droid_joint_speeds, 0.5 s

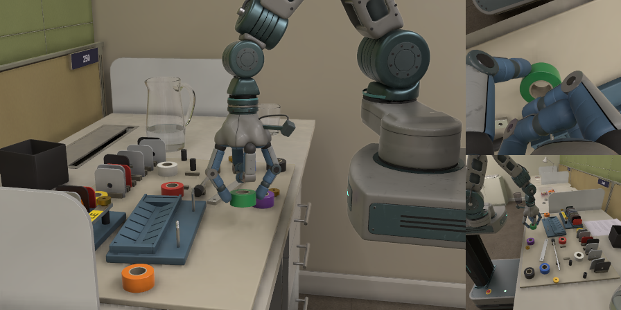R joints 71 -95 21 128 -7 30 -2, 382 0 83, -2 11 -99, 87 48 3, 47, tips 0 -33 157, -18 0 123, 0 33 158, 22 0 94. Torso joints 575. Base. Camera 138 1038 480, 24 -93 -29, -97 -24 -1

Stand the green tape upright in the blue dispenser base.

[-0.20, 0.55, 0.49, -0.63, -0.74, 0.03, 0.41, 0.80, 0.000, 0.000, 0.000, 0.000, 0.000, 0.000, 0.000, 0.000, 0.000, 0.000, 0.000, 0.000, -0.001, 0.000, 0.000, 0.000]
